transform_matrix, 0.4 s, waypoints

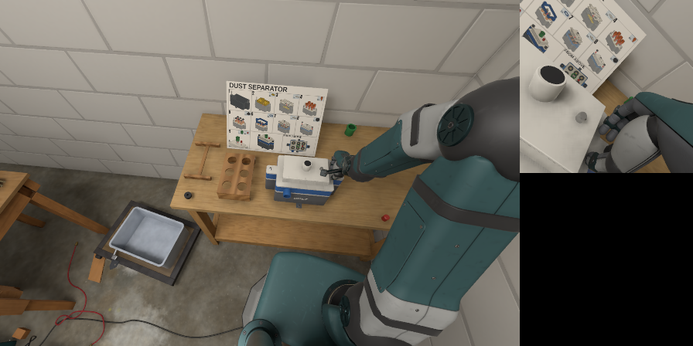R 495 91 150, 0 0 -100, 98 17 0, 30, tips 18 25 124, 21 70 125, 4 70 125. Base. Head 21 58. Camera 4 200 826, 49 18 -85, 35 -94 0
matrix: -0.173 0.985 0.005 0.495 0.985 0.173 -0.005 0.091 -0.005 0.004 -1.000 0.150; gripper: 0.030; thumb: 0.018 0.025 0.124; index: 0.021 0.070 0.125; middle: 0.004 0.070 0.125
base: 0.000 0.000 0.000
head: 0.360 1.017

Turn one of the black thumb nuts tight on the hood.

matrix: -0.101 0.995 0.002 0.487 0.995 0.101 -0.003 0.057 -0.003 0.001 -1.000 0.150; gripper: 0.032; thumb: 0.016 0.023 0.124
base: 0.000 0.000 0.001
head: 0.357 1.016
